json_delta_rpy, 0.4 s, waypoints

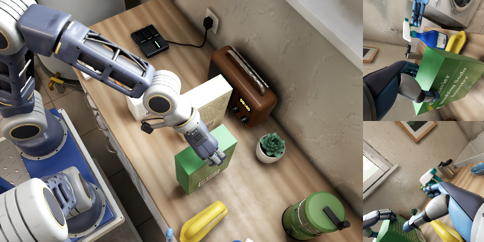R 403 -402 243, 81 57 9, 58 -81 -10, 81, tips 13 -10 103, 18 89 104, 3 90 105, -11 90 102. L 558 -245 231, 40 0 -91, 1 100 1, 54, tips 16 -6 105, 18 -73 106, 3 -72 105, -10 -72 102. Camera 322 -438 964, 27 36 -89, 84 -55 4

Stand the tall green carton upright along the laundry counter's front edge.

{"right": {"position": {"x": -0.2, "y": 0.4, "z": 0.1}}, "left": {"position": {"x": -14.5, "y": 7.1, "z": 2.0}, "rotation": {"roll": -0.5, "pitch": -0.7, "yaw": 0.3}, "grip": 0.48, "thumb": {"thumb_x": -3.1, "thumb_y": -39.0, "thumb_z": -10.0}, "index": {"index_x": -0.7, "index_y": 22.4, "index_z": -3.2}, "middle": {"middle_x": 0.5, "middle_y": 11.8, "middle_z": -2.2}, "ring": {"ring_x": 0.3, "ring_y": 5.0, "ring_z": -0.5}}}
